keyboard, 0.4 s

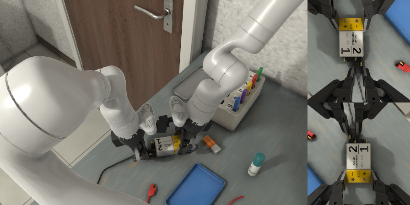R 60 769 466, -30 95 -4, -15 -1 99, 49. L -49 765 434, 24 97 3, 15 0 -99, 16. Camera 797, -2 78 63, 100 2 0

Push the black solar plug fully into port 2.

R> x10 L> d5 r1 w1 x16
